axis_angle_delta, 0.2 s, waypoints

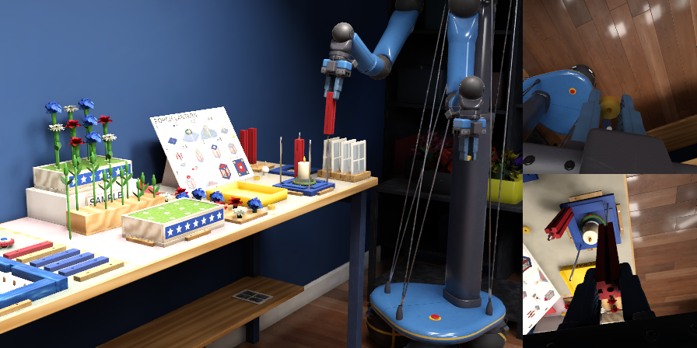R 559 172 1181, 22 13 -97, -63 77 -4, 25. L 219 532 1008, 2 6 -100, 99 10 3, 24. Base. Camera 1446 2546 1425, -25 -95 -21, -97 26 0

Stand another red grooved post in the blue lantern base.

right position: 0.1 0.2 -0.7; gripper: 1.6
left position: 0.0 0.0 0.0; gripper: 0.0
base: 0.0 0.0 0.0
